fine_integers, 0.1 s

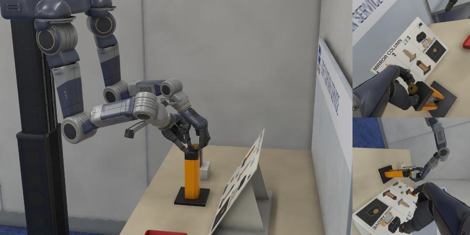R 490 -191 313, 63 16 -76, -24 97 0, 59, tips 15 -4 124, 16 97 126, 6 43 74, -10 40 66, -21 39 59. L 483 67 223, -1 1 -100, -94 34 1, 32, tips 15 -23 124, 23 -70 125, 6 -70 125, -10 -40 66, -21 -40 58. Base. Camera 773 -1722 871, -19 94 -29, 98 19 -1
48969,-19069,31286,-2954,24225,1139,5900,1500,-387,12425,1554,9685,12585,607,4342,7401,-1001,4027,6588,-2143,3896,5936,48342,6738,22313,17981,-25750,-134,3221,1514,-2297,12436,2341,-6998,12499,601,-7036,12534,-1007,-4043,6577,-2146,-3960,5827,0,0,0

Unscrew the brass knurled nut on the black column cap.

49002,-19072,31277,-2960,24228,1120,5885,1520,-373,12495,1560,9706,12581,604,4343,7412,-1012,4051,6602,-2139,3895,5971,48435,6795,22261,12036,-28998,-90,3195,1500,-2310,12435,2341,-7032,12545,553,-6956,12527,-1008,-4044,6582,-2159,-3965,5817,6,0,0
